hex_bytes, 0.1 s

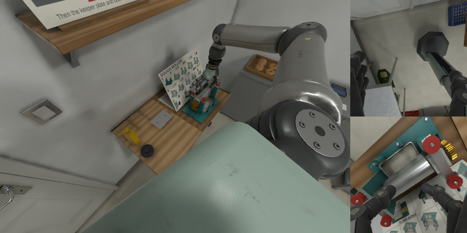R 204 568 603, 0 100 0, -95 0 -30, 39, tips 0 -29 145, 23 99 132, 0 28 147, -23 103 129. L -521 191 -150, 1 100 1, 81 -2 59, 126, tips 0 76 145, 23 -74 147, 0 -74 147, -23 -74 147. Base. Head -36 56. Camera 769, 0 83 55, 100 0 0

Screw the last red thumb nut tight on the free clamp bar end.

77E7797F780580C577B02800800800800800800800800800800800800800800800800800800000800800800800800800800800800800800800800800800800800
